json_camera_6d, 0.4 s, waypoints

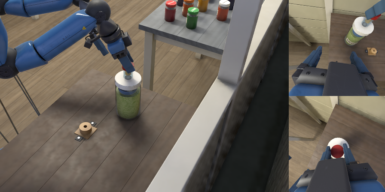R -52 -108 1161, 39 65 65, 13 66 -74, 41. L -121 -196 1320, 55 82 17, -59 52 -62, 94. Base. Camera 916, 3 -75 -66
{"right": {"position": [-0.052, -0.108, 1.161], "rotation": [0.911, -0.374, -0.172, 0.131, 0.660, -0.740], "gripper": 0.041}, "left": {"position": [-0.121, -0.196, 1.320], "rotation": [0.595, -0.241, -0.767, -0.586, 0.524, -0.619], "gripper": 0.094}, "base": [0.000, 0.000, 0.000]}

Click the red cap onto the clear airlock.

{"right": {"position": [-0.052, -0.110, 1.159], "rotation": [0.918, -0.363, -0.158, 0.133, 0.659, -0.740], "gripper": 0.031}, "left": {"position": [-0.119, -0.195, 1.320], "rotation": [0.596, -0.241, -0.766, -0.586, 0.523, -0.619], "gripper": 0.094}, "base": [0.000, 0.000, 0.000]}
